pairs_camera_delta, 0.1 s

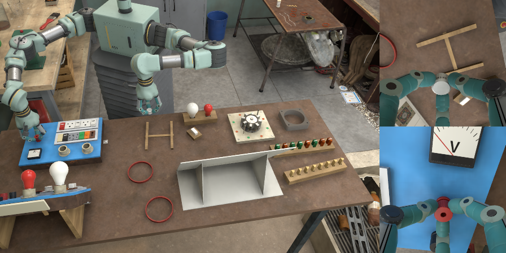R -689 45 1354, 0 68 74, -97 -17 15, 16, tips 0 -15 146, 14 8 146, -15 9 146. L -176 -74 1301, -1 68 73, -26 -71 65, 19, tips 0 16 146, 16 -10 146, -16 -10 146. Base. Camera 1903, 1 -68 -73

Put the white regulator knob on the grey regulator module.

R: position x=-1 y=+1 z=+0 rotation rx=-0.2 ry=+26.9 rz=+29.6 grip=-15 thumb thumb_x=+1 thumb_y=+11 thumb_z=-5 index index_x=-16 index_y=-10 index_z=-10 middle middle_x=+14 middle_y=-6 middle_z=-7 | L: position x=+0 y=+0 z=+0 grip=-15 thumb thumb_x=+0 thumb_y=-9 thumb_z=-5 index index_x=-14 index_y=+8 index_z=-7 middle middle_x=+11 middle_y=+6 middle_z=-5 | base forward=+0 left=+0 turn_left=+0.0
